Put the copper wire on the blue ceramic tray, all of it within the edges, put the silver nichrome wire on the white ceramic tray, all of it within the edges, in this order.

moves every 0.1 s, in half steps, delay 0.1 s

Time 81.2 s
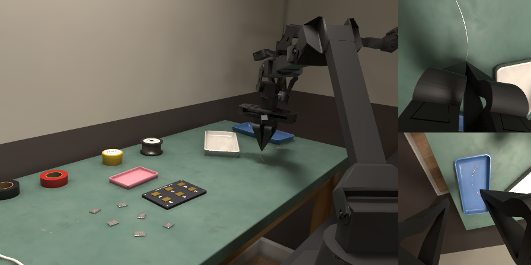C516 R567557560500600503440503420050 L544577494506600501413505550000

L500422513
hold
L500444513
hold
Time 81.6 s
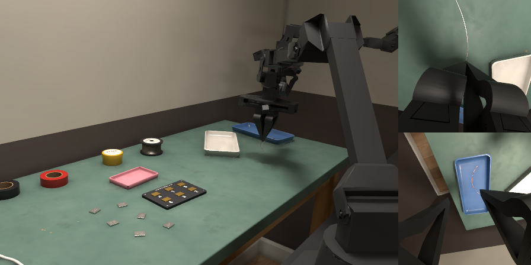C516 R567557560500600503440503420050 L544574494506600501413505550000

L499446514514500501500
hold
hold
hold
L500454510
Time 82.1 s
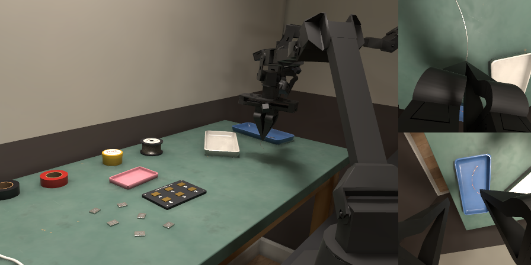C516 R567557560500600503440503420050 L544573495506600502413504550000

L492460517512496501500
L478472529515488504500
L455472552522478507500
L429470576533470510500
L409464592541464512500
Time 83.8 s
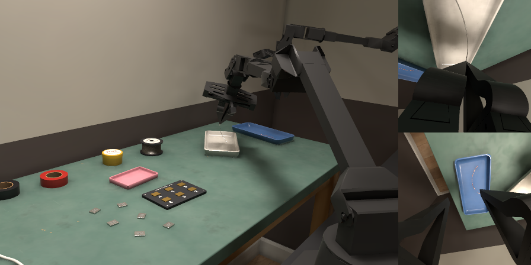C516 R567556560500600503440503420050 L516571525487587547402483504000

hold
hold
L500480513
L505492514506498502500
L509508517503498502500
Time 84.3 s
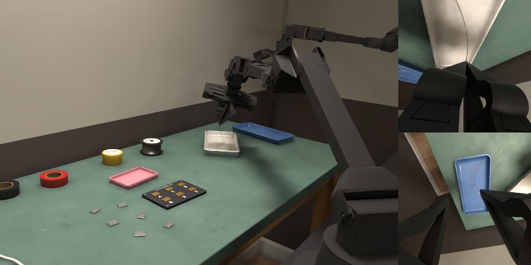C516 R567556560500600503440503420050 L516572525486588546402483504000

L515520517502500501500
L517524518500500500500
L516522515500500500500
L512514514500500503500
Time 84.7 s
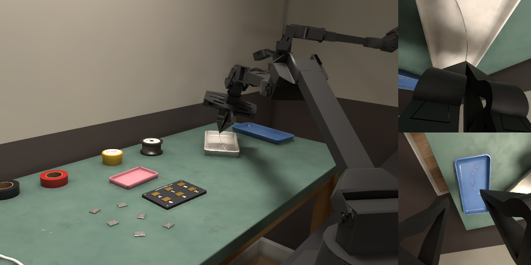C516 R567556560500600503440503420050 L516579526486589544402483503000

L507504513
L507494513503500502500
L506484515
L505478514
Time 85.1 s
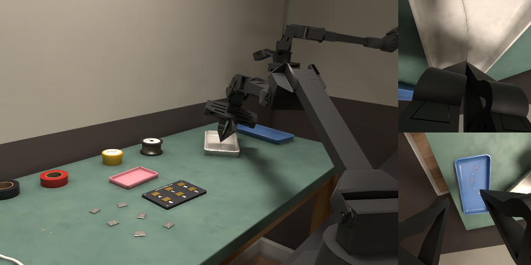C516 R567556560500600503440503420050 L517586526486590541402483504000

L503472512507500500510
L503470512507500500507
L503470512507500500504
hold
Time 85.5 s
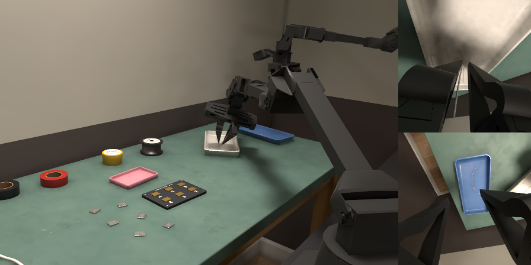C516 R567556560500600503440503420050 L517587527486590541402483504005

hold
hold
hold
hold
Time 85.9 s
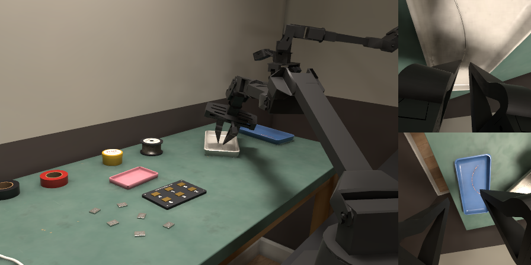C516 R567556560500600503440503420050 L517587527486590541402483504014

L508434503509500502500
L512398491510500500506
L515360471502502497500
L516330452493504492513
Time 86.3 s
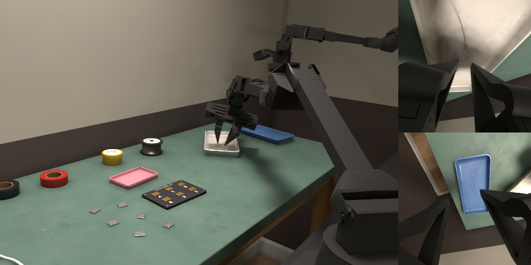C516 R567556560500600503440503420050 L518585525486591539401484504020

L519334429481506488500
L520350412474504485513
L517358402472504484500
L517368399472502484504
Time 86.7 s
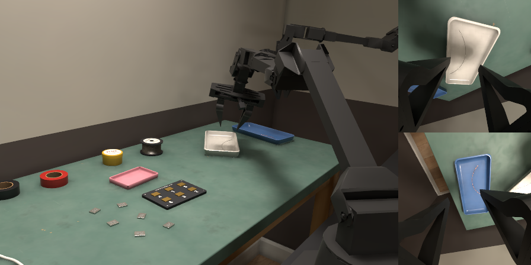C516 R567556560500600503440503420050 L523568511496597522401494509046

L516384407477502485500
L515402418481502488500
L510420437486502492500
L504434455494502495500
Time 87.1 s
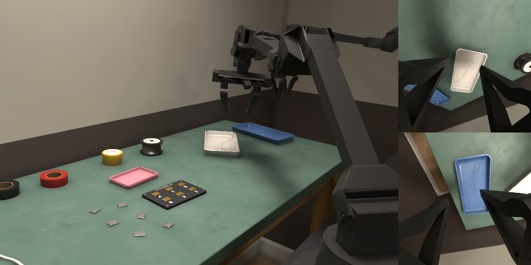C516 R567556560500600503440503420050 L526557498504600506401503510050

L501444473
hold
hold
hold
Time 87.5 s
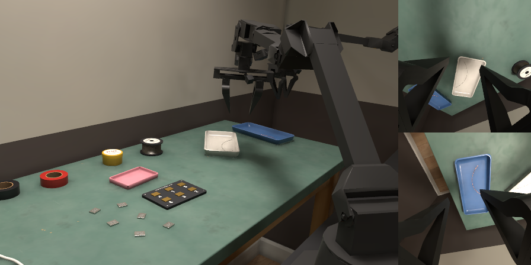C516 R567556560500600503440503420050 L527556494506600503401505511050

hold
hold
hold
hold
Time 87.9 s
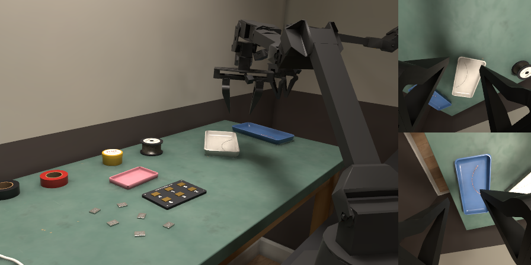C516 R567556560500600503440503420050 L527556494506600503401506511050

hold
hold
hold
hold
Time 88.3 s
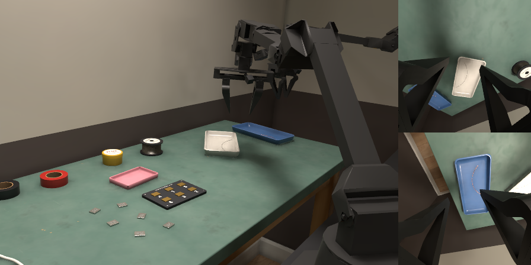C516 R567556560500600503440503420050 L527556494506600503401506511050

done
